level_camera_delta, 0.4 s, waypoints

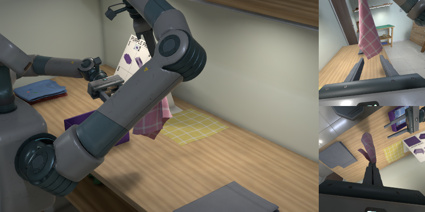R -24 522 1518, 25 94 22, -2 -22 97, 2. L -136 746 1651, 58 31 -76, -80 1 -60, 60. Base. Camera 1754, -1 41 91, 100 3 0

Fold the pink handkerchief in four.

R498500506498471478498 L500500500 B500500500
